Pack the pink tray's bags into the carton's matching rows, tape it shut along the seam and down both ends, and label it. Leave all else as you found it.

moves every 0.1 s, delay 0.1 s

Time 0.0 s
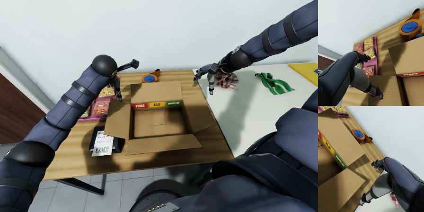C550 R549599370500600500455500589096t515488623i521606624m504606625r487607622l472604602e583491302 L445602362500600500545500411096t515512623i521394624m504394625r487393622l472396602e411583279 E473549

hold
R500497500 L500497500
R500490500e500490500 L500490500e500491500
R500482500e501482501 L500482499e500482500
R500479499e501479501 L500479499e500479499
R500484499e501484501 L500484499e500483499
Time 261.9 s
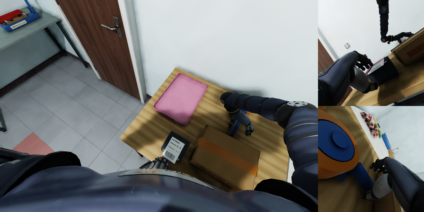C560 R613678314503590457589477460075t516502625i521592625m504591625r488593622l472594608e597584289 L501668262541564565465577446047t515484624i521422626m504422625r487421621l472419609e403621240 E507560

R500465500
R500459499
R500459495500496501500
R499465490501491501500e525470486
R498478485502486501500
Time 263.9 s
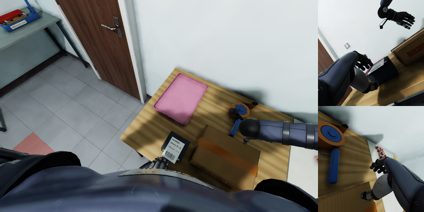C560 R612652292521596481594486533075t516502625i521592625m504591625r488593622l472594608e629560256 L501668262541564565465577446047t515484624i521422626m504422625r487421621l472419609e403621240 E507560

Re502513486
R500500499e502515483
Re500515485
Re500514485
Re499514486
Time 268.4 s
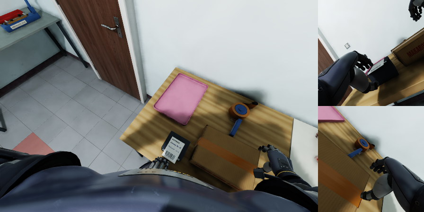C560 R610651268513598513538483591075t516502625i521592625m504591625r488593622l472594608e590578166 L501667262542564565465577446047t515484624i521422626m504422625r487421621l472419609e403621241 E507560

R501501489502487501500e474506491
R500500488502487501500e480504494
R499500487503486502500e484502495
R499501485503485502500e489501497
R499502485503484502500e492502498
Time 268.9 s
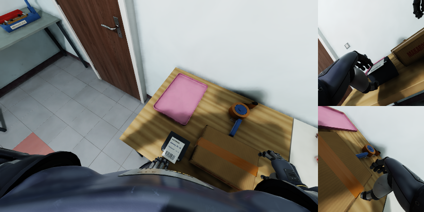C560 R610652261507598520515479597075t516502625i521592625m504591625r488593622l472594608e576581160 L501668262541564565465577446047t515484624i521422626m504422625r487421621l472419609e403621240 E507560

R499504484503482502500e488511502
R500505483504481502500e484521506
R499505483504480502500e485525510
R499506482504480502500e491525513
R500507482503481502500e496524515
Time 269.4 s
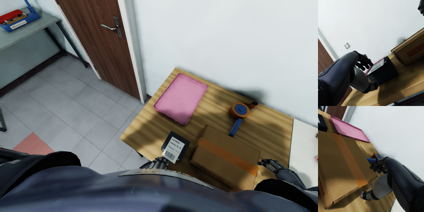C560 R609654253496596527484473595075t516502625i521592625m504591625r488593622l472594608e569588162 L501668262541564565465577446047t515484624i521422626m504422625r487421621l472419609e403621240 E507560

R500508482503481503500e501521515
R499508482503481503500e510512511
R500508482503481502500
R500508482502481502500
R500507483503481502500
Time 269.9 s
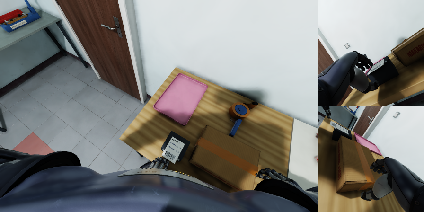C560 R608657243482594530454466582075t516502625i521592625m504591625r488593622l472594608e571596168 L501668262541564565465577446047t515484624i521422626m504422625r487421621l472419609e403621240 E507560

R500507484503481502500
R500507485502482502500
R500506488502487502500
R500503491501491501500
hold
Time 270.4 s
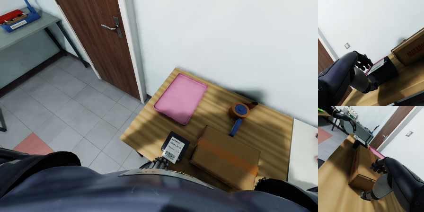C560 R608661235470592527433460562075t516502625i521592625m504591625r488593622l472594608e581596172 L501668262541564565465577446047t515484624i521422626m504422625r487421621l472419609e403621240 E507560

R500500499500498500500
hold
R500500500
hold
Rt516508501i501509498m500504501
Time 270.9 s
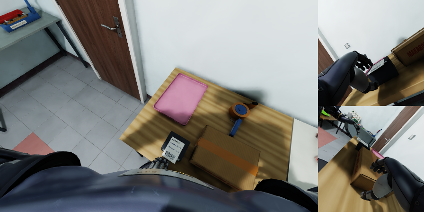C560 R608661234469591526430459559075t516502625i521592625m504591625r488593622l472594608e583596173 L501668262541564565465577446047t515484624i521422626m504422625r487421621l472419609e403621240 E507560

Rt544533494i502525492m500517500r499510499l499503499
Rt555559477i504536485m500539494r498528494l496509496
Rt536575459i504534481m500547484r496537487l491520487
Rt498571455i503524482m501540478r496537479l490524481
Rt483545470i502514487r497523483l492518483
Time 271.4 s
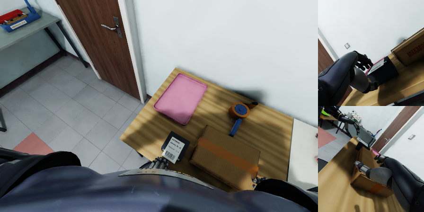C560 R608661233469591526430459559049t577571595i525632608m504638616r485626613l466608600e583596172 L501668262541564565465577446047t515484624i521422626m504422625r487421621l472419609e403621240 E507560

Rt484521486i501508492m500510490r499512490l496510489
Rt491506497m500504496r499505496l498504495
Rt495502501r500502498l499503496 L501500501t500496501i500505500m500505500r500504500l500504500
Rt497501501 L504500506500499500500r500505500
Rr500502497 L508500512t500495500i500505500m500505500r500505500l500505500
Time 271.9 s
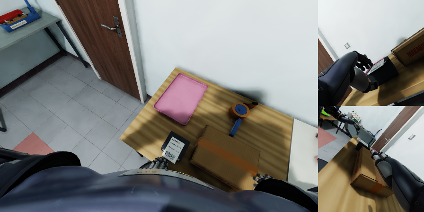C560 R608661233469591526430459559030t556604575i527643597m504654602r483644599l461619590e583596173 L501668262541564565465577446043t515482625i521425626m504425626r487423622l472422609e403621240 E507560

Rr500503497l499504495 L511500516t500495500i500506500m500505500r500505500l500505500
Rl499503496 L511500517t500495500i500506500m500505500r500505500l500505500
Rt501500500 L509500515t500495500i501506500m500505500r500505500l500505500
Rr500501498 L507500511t500495500i501506500m500506500r500505500l500505500
L504500506t500495500i500506500m500506500r500505500l500505500
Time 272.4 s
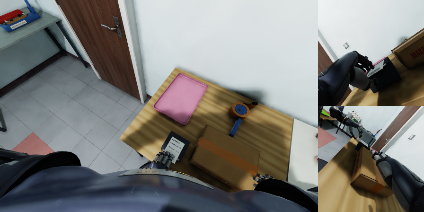C560 R608661233469591526430459559030t556604574i527643597m504654602r483645597l461620589e582596172 L506668270541564565466577446027t515475625i521433626m504433626r487431622l472429609e406623243 E507560

Rt501500500r500499500 Lt500495500i500506500m500506500r500505500l500505500
Rt499500500r500499501 Lt500495500i500506500m500506500r500505500l500505500
Lt500495500i500506500m500506500r500505500l500505500
Rt497501500 Lt500495500i500506500m500506500r500505500l500505500
Rt500501500 Lt500494500i500506500m500506500r500505500l500505500
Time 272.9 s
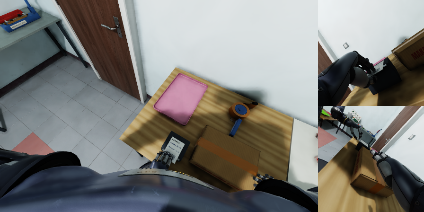C560 R608661234469591526430459559030t557603574i527643597m504654602r483645597l461620589e583596173 L507668271541564565466577446010t515467625i521443626m504442626r487439622l472437609e407623244 E507560

Rt499500500 Lt500494500i500506500m500506500r500505500l500506500
Rt501500500 Lt500494499i500503499m500502499r500505500l500506500
Lt500495498i500504498m500503498r500508500l500508500
Lt501490497i499506498m500504498r500508500l500508500
Lt501491497
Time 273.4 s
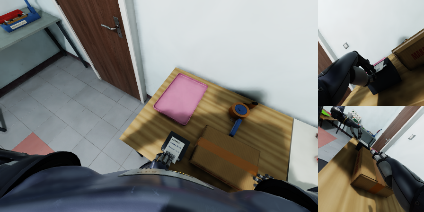C560 R608661234469591526430459559030t557604574i527643597m504654602r483645597l461620589e583596173 L507668271541564565466577446003t515464625i522447626m504445626r487449622l472447610e407623244 E507560

Rt501500500 Lr501502499
Rt500499500 Lt501490497i500504498r501503499
Rt501500500 L500499500t501490497i500505498
Rt498501500 L498493497t501489497m501504498r500502499
Rt497501500 L496486494t501488496i499506498r500503498
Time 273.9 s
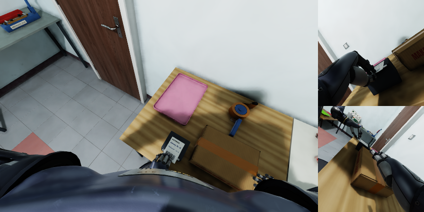C560 R608661234469591526430459559031t558603574i527643597m504654602r483645597l461620589e583596173 L507667271541564565466577446001t515463625i521448626m504447626r487450623l472452609e407623244 E507560

Rt499500500 L494482491t501489496i499508497m500504498r501504498
L493478490t501489496i499509497
Rt501500500 L494473491t501489496
Rt499500500 L496467493t501489496
L498461496
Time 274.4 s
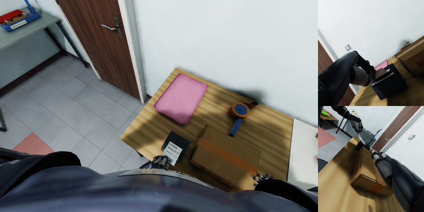C560 R608661234469591526430459559030t557604574i527643597m504654602r483645597l460620588e583596173 L504655267541564565466577446000t515460624i521449626m504448625r488454621l472452609e401620241 E507560

Rt499500500 L499459498
L500465500e494496499
L500475500e497498501
L500487500
L500496500
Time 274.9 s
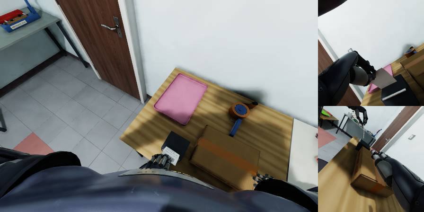C560 R608661234469591526430459559030t555604574i527643597m504654602r483645597l460621588e583596173 L504638266541564565466577446000t515460624i521449626m504448625r488454621l472452609e397618240 E507560

hold
hold
Rl500502497
hold
L501501501
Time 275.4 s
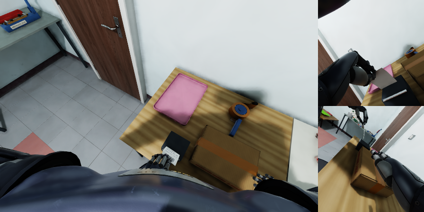C560 R608661234469591526430459559030t555604574i527643597m504654602r483645597l461621588e583596173 L504638266541564565466577446000t515460624i521449626m504448625r488454621l472452609e396617240 E507560

hold
Li499509496
hold
hold
L505500500500503500500
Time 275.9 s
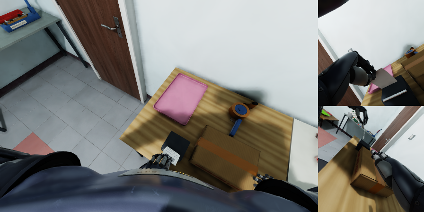C560 R608661234469591526430459559030t555604574i527643597m504654602r483645597l461621588e583596173 L504638266541564565466577446000t515460624i521450625m504448625r488454621l472452609e397618240 E507560

L511500500500508501500
L518500500500513501500
L523501500499516501500
L526501500499518501500
L527500500500519501500
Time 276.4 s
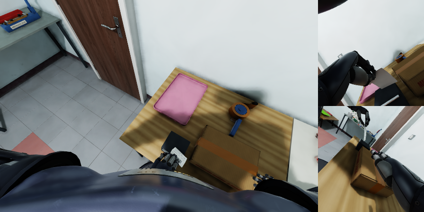C560 R608661233469591526430459559030t555604574i527643597m504654602r483645597l461621588e583596173 L513638266552565555454576453000t515460624i521450625m504448625r488454621l472452609e397618245 E507560

L527500500500519501500
L527500500499519501500
L527500501499520501500e512501533
L528500501500520501500e514500536
L528501501500519501500e517499535
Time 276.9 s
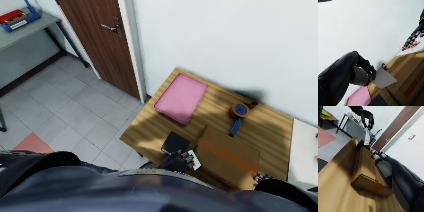C560 R608661234469591526430459559030t555604574i527643597m504654602r483645597l461621588e583596173 L528638265566567534439575472000t515460624i521450625m504448625r488454621l472452609e402619259 E507560

L528501501499519501500e520498536
L528501501499519501500e523496539
L528500500500519501500e526494542
L528500501500519501500e529490542
L528501501499519501500e532488541
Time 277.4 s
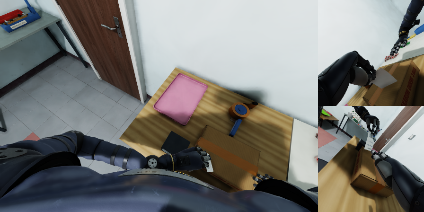C560 R608661234469591526430459559030t555604574i527643597m504654602r483645597l461621588e583596173 L543639264573568509432573495000t515460624i521450625m504448625r488454621l472452609e413618279 E507560

L529500501499519501500e534486537
L529501501499519502500e535486531
L529500501500519502500e536487525
L529500501500519501500e537490518
L529500500500519501500e539492512
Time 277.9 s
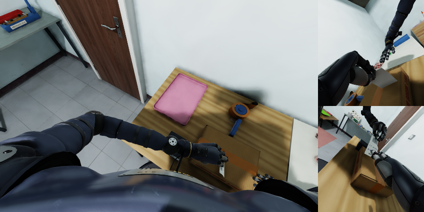C560 R608662233469591526430459559030t555604574i527643597m504654602r483645597l461621588e582596173 L559640263570570483433572518000t515460624i521450625m504448625r488454621l472452609e432612296 E507560

L528503500500519502500e540494506
L525507500499515501500e537498499
L520512499499511500500e530503493
L507518500500506500500t501490496i499509496m501504498e515508488
R498501501 L495521503
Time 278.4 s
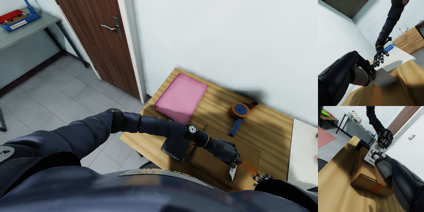C560 R608661233469591526430459559030t555604574i527643597m504654602r483645597l461621588e582596172 L571643262561570464439571535000t515460624i521450625m504448625r488454621l472452609e451610298 E507560

R491506504 L486521507
R483513509 L484519510500500500500
R477518512500501500500 L486518509
R475521513l500499500 L488518507
R478523512 L491518505
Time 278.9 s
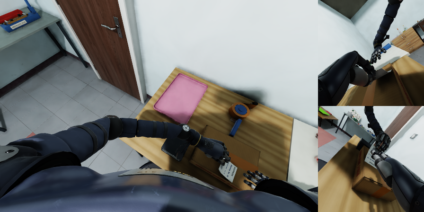C560 R601668237469591526431459559030t555604574i527643597m504654602r483645597l461621588e579599173 L565654266561570464439571536000t515460623i521450625m504448625r488454621l472452609e448614293 E507560

R482522510 L493518504
R488522506l499504495 L495517503
R493521503 L496514502
R497519502 L497511501
R499516501
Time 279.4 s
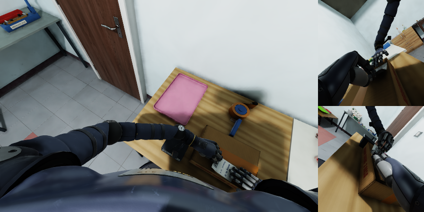C560 R593679241469591526431459559030t555604574i527643597m504654602r483645598l461620589e575605177 L562662269561570464440571536000t515461624i521450625m504449625r488451622l472452609e447617289 E507560

R500510500 Li499507497m500502499r501504498
hold
Rm500498502
Rl499502497
Rm500498503l499502496 Lt501491497i499505498m500501500r500503498
Rm500498503l499502496 Lt500497499i500502499r500501499
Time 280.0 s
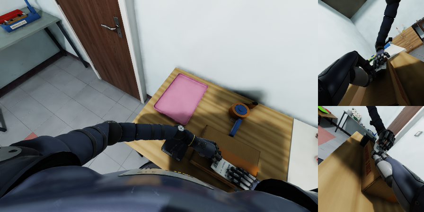C560 R593682242468591527431458559031t555604574i527644596m504655600r483646596l460621587e575607179 L562663269561570464440571536000t515462624i521451625m504449624r488451622l472452609e447617288 E507560

Ri500498502m500497504r500499502l499502496 Lt500501500i500499500m500499500r500499500l500499500
Rl500502496 Lt500502500i500498500m500498500r500498500l500497500
Rl500499500 Lt500503500i500496500m500496500r500496500l500496500
Lt501504500i500495500m500495500r500495500l499495500
Ri501498502m500496504r499499501l500501499 Lt501512500i500486500m500487500r501487500l499486501
